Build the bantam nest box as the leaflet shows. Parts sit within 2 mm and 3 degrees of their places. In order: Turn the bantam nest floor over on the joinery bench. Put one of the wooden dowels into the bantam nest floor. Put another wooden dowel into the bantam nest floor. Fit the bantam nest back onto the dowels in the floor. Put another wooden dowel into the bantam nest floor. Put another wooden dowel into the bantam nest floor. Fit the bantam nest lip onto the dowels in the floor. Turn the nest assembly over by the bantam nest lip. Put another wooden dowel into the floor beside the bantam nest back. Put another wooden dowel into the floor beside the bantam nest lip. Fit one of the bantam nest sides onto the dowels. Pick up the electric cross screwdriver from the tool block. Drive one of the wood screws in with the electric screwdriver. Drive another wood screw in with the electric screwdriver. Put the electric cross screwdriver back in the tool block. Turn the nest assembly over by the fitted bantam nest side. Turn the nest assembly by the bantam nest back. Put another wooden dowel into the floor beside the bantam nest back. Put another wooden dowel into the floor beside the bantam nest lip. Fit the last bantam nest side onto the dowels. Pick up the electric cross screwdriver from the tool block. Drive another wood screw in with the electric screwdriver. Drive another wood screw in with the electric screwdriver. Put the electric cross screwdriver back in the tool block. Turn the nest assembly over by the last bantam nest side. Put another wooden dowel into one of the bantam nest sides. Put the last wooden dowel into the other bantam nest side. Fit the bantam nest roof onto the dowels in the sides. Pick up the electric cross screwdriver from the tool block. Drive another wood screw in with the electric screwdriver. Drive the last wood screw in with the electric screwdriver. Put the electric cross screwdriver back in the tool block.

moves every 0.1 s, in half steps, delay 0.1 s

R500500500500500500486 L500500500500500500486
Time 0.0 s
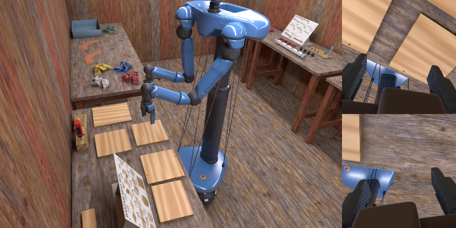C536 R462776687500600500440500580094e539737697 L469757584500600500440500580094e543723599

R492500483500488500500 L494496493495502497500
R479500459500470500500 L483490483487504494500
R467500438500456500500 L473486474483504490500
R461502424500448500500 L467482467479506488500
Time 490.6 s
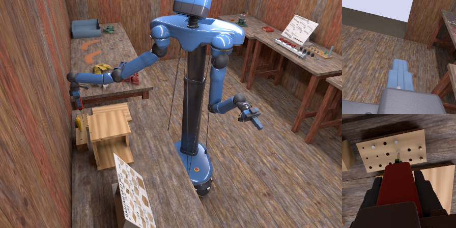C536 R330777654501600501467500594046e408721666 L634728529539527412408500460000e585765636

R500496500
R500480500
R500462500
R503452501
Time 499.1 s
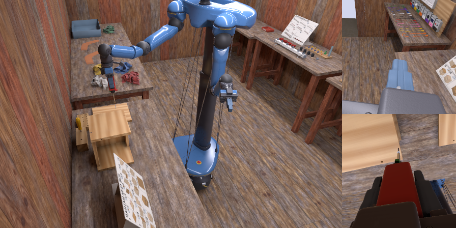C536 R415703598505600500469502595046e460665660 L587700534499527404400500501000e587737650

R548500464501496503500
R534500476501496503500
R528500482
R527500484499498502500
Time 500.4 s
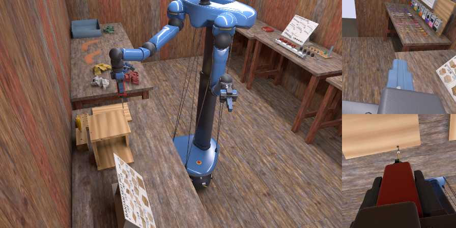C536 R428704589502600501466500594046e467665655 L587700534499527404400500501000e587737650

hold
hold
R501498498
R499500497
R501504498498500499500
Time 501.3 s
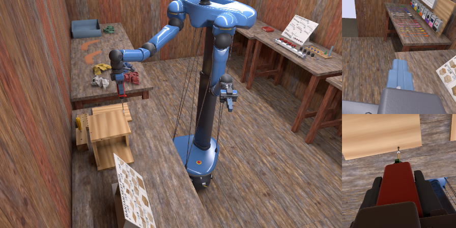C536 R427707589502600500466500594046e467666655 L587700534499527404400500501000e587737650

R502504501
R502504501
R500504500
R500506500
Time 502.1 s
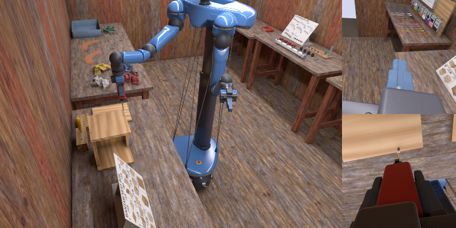C536 R427710589502600500466500594046e467667656 L587700534499527404400500501000e587737650

hold
R501502503
R501508503
R502512501
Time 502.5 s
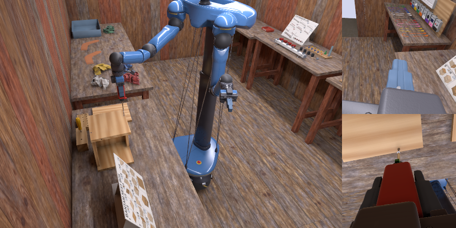C536 R428711589502600500466500594046e467668656 L587700534499527404400500501000e587737650

R502510501
R502510501
R500510500
R500514500
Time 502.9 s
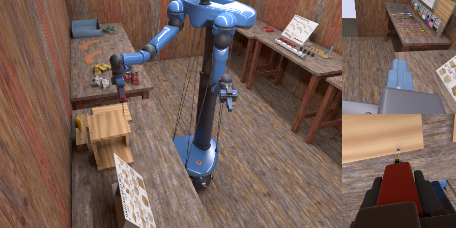C536 R428713589502600500466500594046e467669656 L587700534499527404400500501000e587737650

R502518501
R499524502
R499530502
R499536502
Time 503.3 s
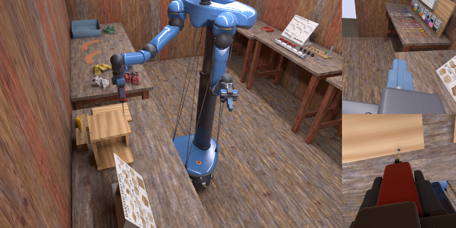C536 R428713589501600499466501594046e467669656 L587699534499527404400500501000e587736650

R500538500
R498540499
R498540499
R498542499
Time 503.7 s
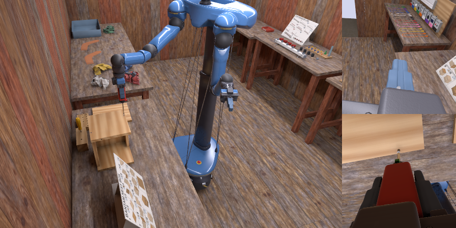C536 R428714589501600499466501594046e467669656 L588699535499526404400500501000e587737651

R498542499
R498544499
hold
hold
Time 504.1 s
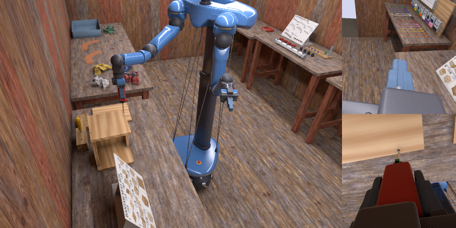C536 R428714589501600500466501594046e467669656 L588699535499526404400500501000e587737650

hold
R498542499
R498544499
hold
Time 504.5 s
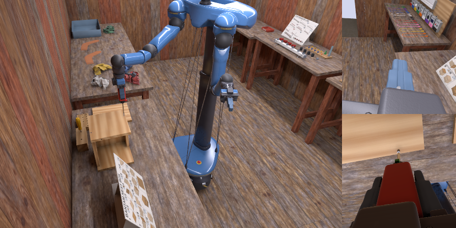C536 R428714589501600500466501594046e467669656 L588699535499526404400500501000e587737650

hold
hold
R498542499
R498544499
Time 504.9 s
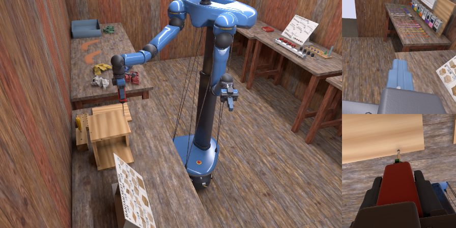C536 R428715589501600500466501594046e467669656 L588699535499526404400500501000e587737650

hold
hold
hold
R498542499
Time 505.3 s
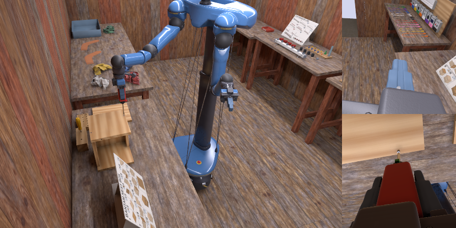C536 R428715589501600500465501594046e467669656 L588699535499526404400500501000e587737650

R498542499
hold
R498542499
hold
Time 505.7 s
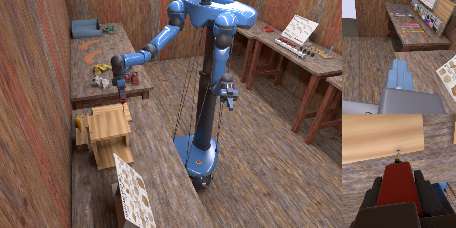C536 R428716589501600500465501594046e467669656 L588699535499526404400500501000e587737650

R498542499
R498542499
R498542499
R498542499
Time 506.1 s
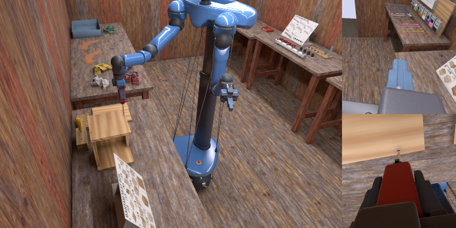C536 R428716589501600500465501594046e467669656 L588699535499526404400500501000e587737650

R498542499
R498542499
R498544499
hold
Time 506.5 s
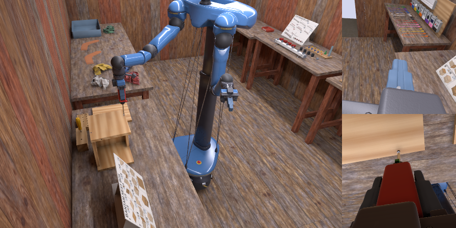C536 R428716589501600500465501594046e467669656 L588699535499526404400500501000e587737650

hold
hold
R498542499
R498544499
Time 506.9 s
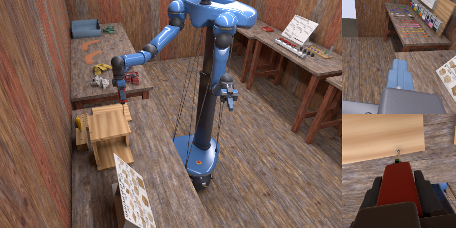C536 R428717589501600500465501594046e467670656 L588699535499526404400500501000e587737650

hold
hold
hold
hold
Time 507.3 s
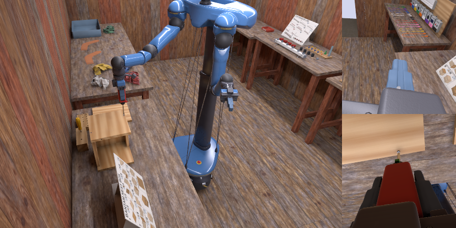C536 R428717589501600500465501594046e467670656 L588699535499526404400500501000e587737650

hold
hold
hold
R500542500
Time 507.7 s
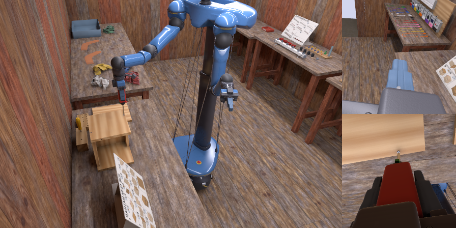C536 R428717589501600500465500594046e467670656 L588699534499527404400500501000e587737650

hold
R498542499
R498542499
R498544499
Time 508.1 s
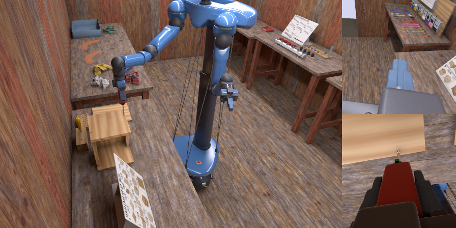C536 R428718589501600500465500594046e467670656 L588699535499526404400500501000e587737650

hold
hold
hold
R498544499
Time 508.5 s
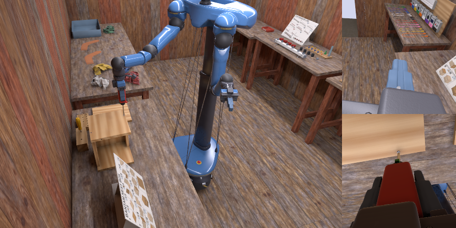C536 R428718589501600500465500594046e467670656 L588699535499526404400500501000e587737650

hold
hold
hold
R498544499
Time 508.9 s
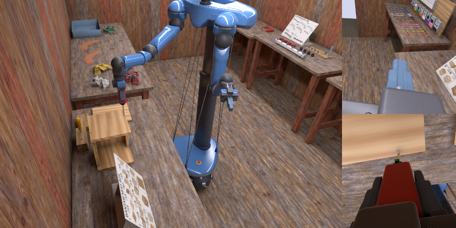C536 R428718589501600500465500594046e467670656 L588699535499526404400500501000e587737650

hold
hold
hold
hold
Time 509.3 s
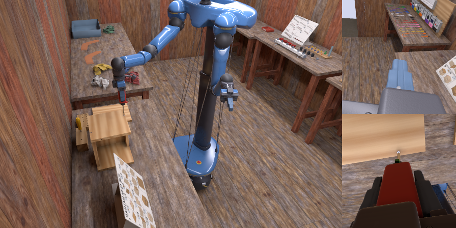C536 R428718589501600500465500593046e467670656 L588699535499526404400500501000e587737650

hold
R500542500
hold
R498542499
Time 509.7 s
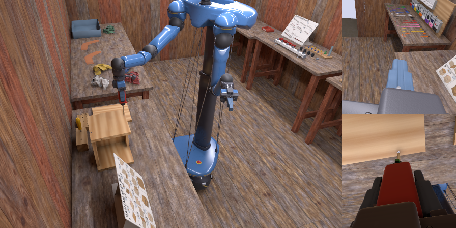C536 R428719589501600500465500593046e468671656 L588699535499526404400500501000e587737650

R498542499
R498544499
hold
hold
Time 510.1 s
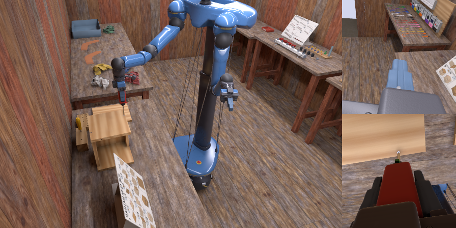C536 R428719589501600500464500593046e468670656 L588699535499526404400500501000e587737650

R496518500
R494492499
R489468503
R485450512501498498500
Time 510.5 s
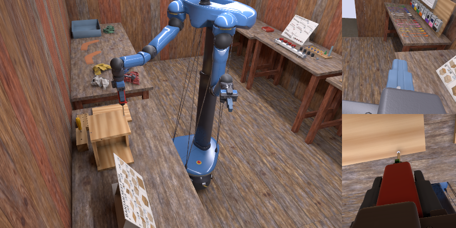C536 R427717589503600501466500594046e467669656 L586700533499527404400500501000e587737650

R474454531501494498500
R459468552502492497500
R439482568503492495500
R425494576505490496500
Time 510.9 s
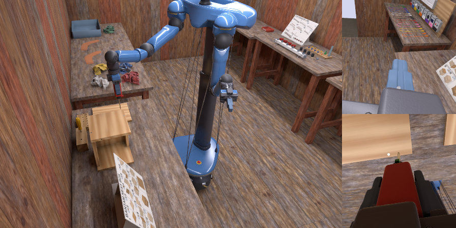C536 R418709599505600503461500592046e460668660 L587699534499527404400500501000e587737650

R415500584505490496500
R412502589502490497500
R414498593501490498500
R420496596501492498500
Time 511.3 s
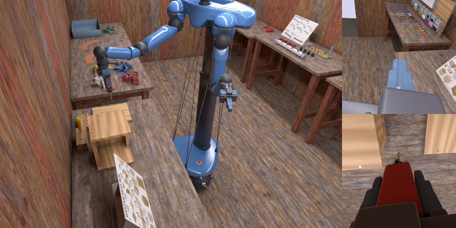C536 R398710618507600505454499589046e450669670 L586700533499527404400500501000e587737650

R422496600500492500500
R422496600499490502500
R424498601498490503500
R427498599498492503500
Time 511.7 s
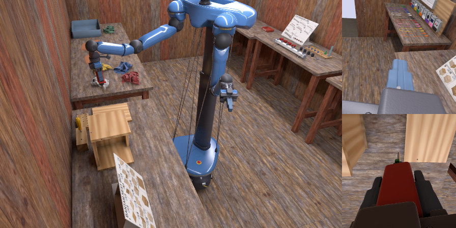C536 R382710638507600505449499586046e442670679 L587700534499527404400500501000e587737650

R436498592498492503500
R443496585497492505500
R454496570497494505500
R464494558498496503500
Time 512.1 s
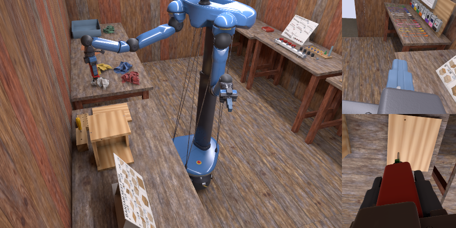C536 R368710658504600503444500583046e436671690 L586700534499527404400500501000e587737650

R474494543498496503500
R481496531
R492498516
hold
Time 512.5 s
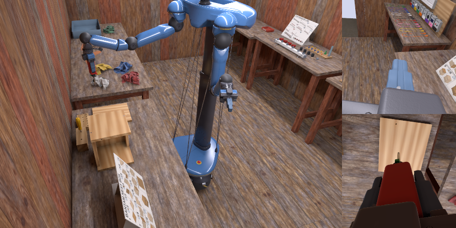C536 R362709666502600501442500581046e432671697 L587700534499527404400500501000e587737650

R503498499
hold
hold
hold
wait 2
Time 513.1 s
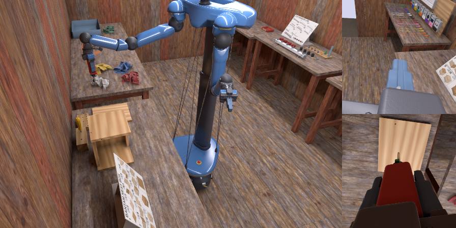C536 R362709666502600501442500581046e432671697 L587700534499527404400500501000e587737650

hold
B501501500
B503503500
B507506500
B512509500
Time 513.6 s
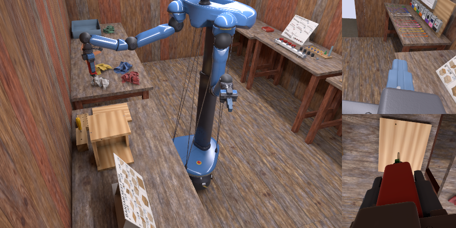C536 R362709666502600501442500581046e432671696 L587699533499527404400500501000e587737650

R501498494 B516512500
B519514500
B522517500
B525519500
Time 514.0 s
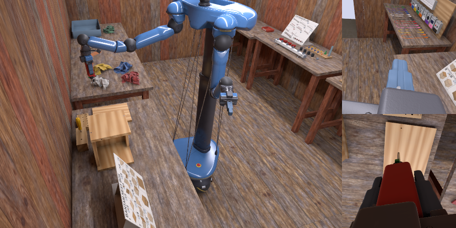C536 R361709654502600501442500581046e431671684 L585700522499527404400500501000e585737638

B528521499
B530522499
B531524500
B533525500
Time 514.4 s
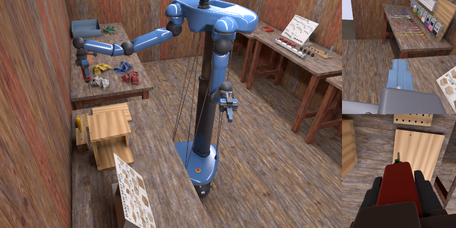C536 R358709638502600501442500581046e428671668 L582699506499527404400500502000e582737622

B534526500
B534526500
B533526500
B533525499
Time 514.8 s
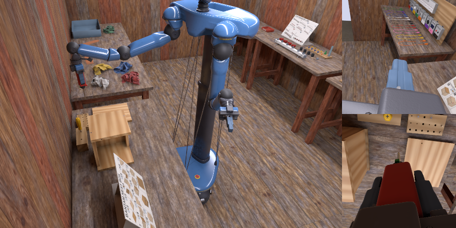C536 R355710619502600501442500581046e425671649 L579700486499527404400500502000e579737603

B532524500
B531523500
B529521500
B526519499
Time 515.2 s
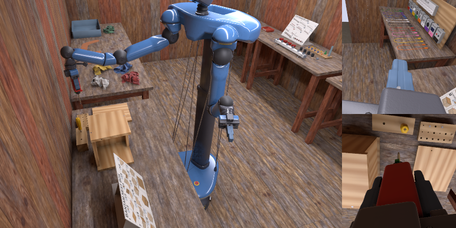C536 R352709602502600502442500581046e422671632 L575700469498527404400500502000e576737586

B523518500
R502496504499500502500 B520516500
B517513500
B513510500
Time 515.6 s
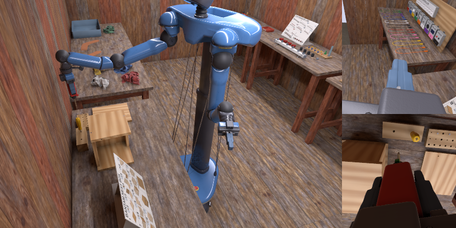C536 R350710591501600501442500581046e420672621 L573700457498527404400500502000e574737574

B509507500
R501496506 B505504500
hold
hold
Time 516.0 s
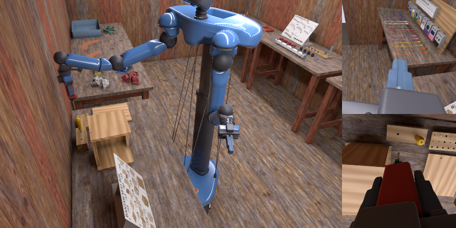C536 R349710587501600501442500581046e420672618 L573700454498527404400500502000e574737571

hold
hold
hold
hold
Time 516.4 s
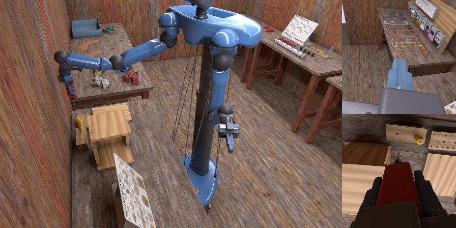C536 R350709588501600501442500581046e420672618 L573699455498527404400500502000e574737571

R501498498 L501502498
R502504501e500506500 L502506501e500506500
R501512503e500516500 L501514503e500516500
R501522503e500526500 L501524503e501528498
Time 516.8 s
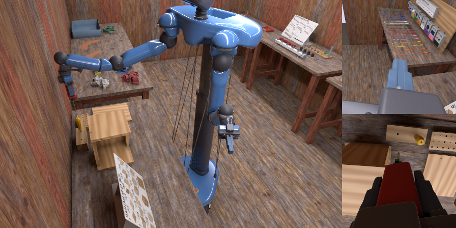C536 R350711588501600501442500581046e420674618 L573702455498527404400500502000e574738571

R502530501e500534500 L502534501e501536498
R501540498e500542500 L503544499e501540503
R501548498e502544501 L501552498e500542507
R502546501e500544500 L501548498e500542504
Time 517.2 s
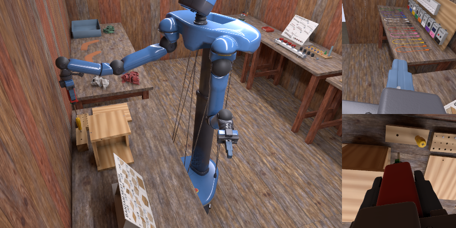C536 R350721588501600501442500581046e420682618 L573711455498527404400500502000e574747572

R502542501e500542500 L502544501e501540503
R502534501e500538500 L501538503e500540500
R502534501e500538500 L502538501e501540498
R500536500e500538500 L502538501e500540500
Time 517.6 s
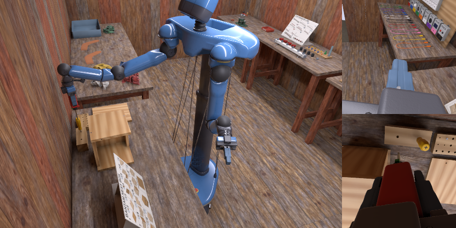C536 R350730588501600501442500581046e420692618 L573721455498527404400500502000e574756573

R500536500e500538500 L502538501e501540498
R502536501e500540500 L502540501e501540498
R502538501e500540500 L500540500e500540500
R502538501e500540500 L502540501e500540500
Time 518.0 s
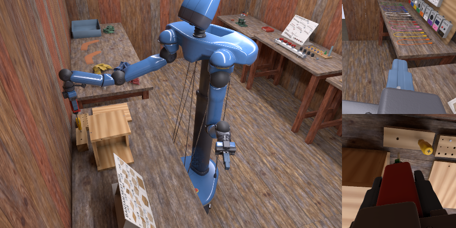C536 R349738588501600501442500581046e420699618 L573729455498527404400500502000e574763573

R502536501e500538500 L502538501e500540500
R503536499e500538500 L502540501e500540500
R501536498e500538500 L501540498e500540500
R500536500e500538500 L501540498e501540498
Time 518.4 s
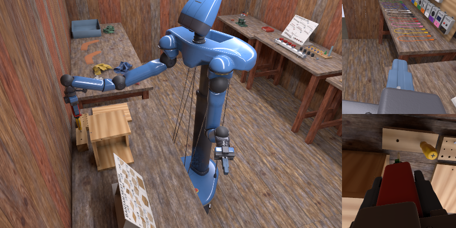C536 R350748588501600501442500581046e420708618 L573738455498527404400500502000e574772573

R502534501e500538500 L502536501e499540497
R502534501e500538500 L502536501e501540498
R502536501e500538500 L502538501e500540500
R502538501e500538500 L502540501e500540500
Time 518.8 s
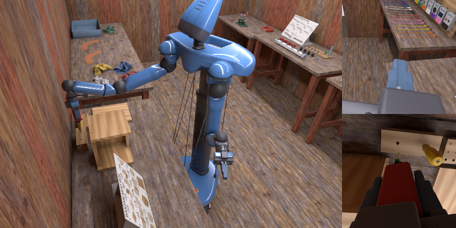C536 R350757588501600501442500581046e420719618 L573747455498527404400500502000e574783573

R500536500e500538500 L502540501e500540500
R500530500e498536499 L500532500e499540494
R502520501e498530499 L500522500e500536488
R502508501e498518499 L502512501e500522493
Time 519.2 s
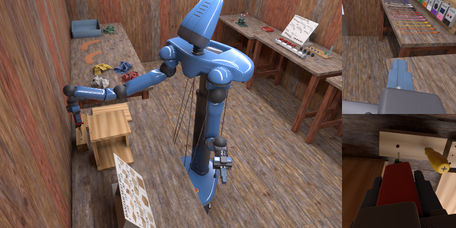C536 R350765588501600501442500581046e420727618 L573755455498527404400500502000e574791571

hold
hold
hold
hold
